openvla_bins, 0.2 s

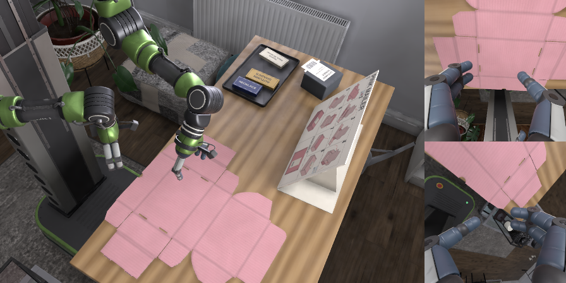R -284 60 1110, 6 83 55, 26 52 -81, 47, tips 0 -33 130, 12 31 131, -12 31 131. L -65 68 1112, -2 58 81, -60 65 -48, 78, tips 0 49 145, 12 -47 147, -12 -47 147. Base. Camera 1900, 3 -60 -80

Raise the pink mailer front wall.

128 127 128 128 128 128 95 128 128 128 128 128 128 128 128 128 128 127 128 128 128 128 159 128 128 128 128 128 128 128 128 128 138 114 133
